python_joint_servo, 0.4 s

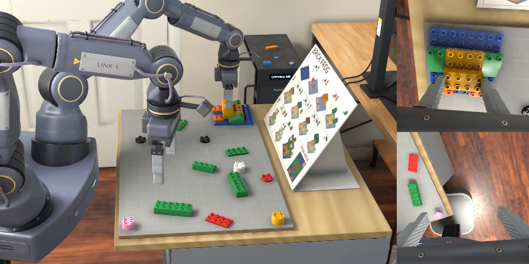R joints -21 15 -3 96 -19 76 24, 421 -162 287, 0 0 -100, 0 -100 0, 110. L joints 40 44 -4 61 -14 61 -24, 460 592 69, 0 0 -100, 22 -97 0, 57. Torso joints 466. Base. Camera 689 -1326 1031, -15 86 -49, 99 17 1
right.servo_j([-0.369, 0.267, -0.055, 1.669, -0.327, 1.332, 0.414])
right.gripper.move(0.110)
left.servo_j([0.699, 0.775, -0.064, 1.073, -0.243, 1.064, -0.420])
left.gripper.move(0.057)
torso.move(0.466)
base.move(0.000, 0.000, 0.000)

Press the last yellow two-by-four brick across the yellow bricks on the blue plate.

right.servo_j([-0.370, 0.264, -0.054, 1.669, -0.328, 1.335, 0.415])
left.servo_j([0.697, 0.766, -0.065, 1.084, -0.243, 1.061, -0.418])
left.gripper.move(0.072)
base.move(0.000, 0.000, -0.001)
